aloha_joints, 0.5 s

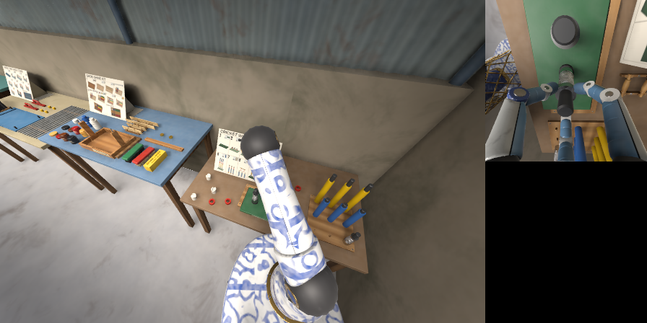R joints -29 51 -32 115 52 31 9, 464 11 126, -2 -1 -100, 64 -77 -1, 27, tips 0 -22 145, 18 12 146, -18 10 146. Torso joints 575. Base. Camera 18 153 917, 66 2 -75, 2 -100 0
[-0.500, 0.884, -0.566, 2.007, 0.910, 0.545, 0.150, 0.19, 0.000, -0.022, 0.145, 0.018, 0.012, 0.146, -0.018, 0.010, 0.146, 0.575, 0.000, 0.000, 0.000]

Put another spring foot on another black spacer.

[-0.656, 0.984, -0.763, 2.007, 1.146, 0.678, 1.104, 0.09, -0.001, -0.001, 0.135, -0.008, -0.004, 0.129, 0.007, -0.003, 0.130, 0.576, 0.000, 0.000, 0.000]
